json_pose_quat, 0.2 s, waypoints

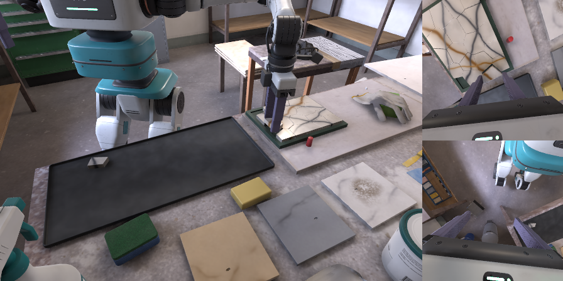R 321 -189 291, 0 0 -100, 0 100 0, 128. L 229 579 65, 0 0 -100, 95 30 0, 58. Camera 870 540 508, -75 -17 -64, -21 98 -2
{"right": {"position": [0.321, -0.189, 0.291], "rotation": [0.000, 0.000, -1.000, 0.000], "gripper": 0.128}, "left": {"position": [0.229, 0.579, 0.065], "rotation": [0.001, 0.592, 0.806, 0.000], "gripper": 0.058}}

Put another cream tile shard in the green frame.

{"left": {"position": [0.229, 0.579, 0.063], "rotation": [0.000, 0.593, 0.805, 0.000], "gripper": 0.053}}
